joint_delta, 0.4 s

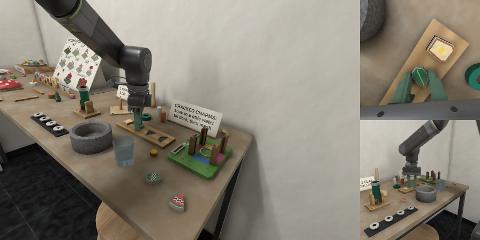R joints -16 40 83 0 57 68, 569 82 825, -1 0 -100, 79 61 0, 27. Torso joints 350. Base. Camera 192 -328 1114, 77 48 -43, 56 -82 9

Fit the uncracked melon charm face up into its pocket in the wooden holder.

R500495499500506500512 B500500500
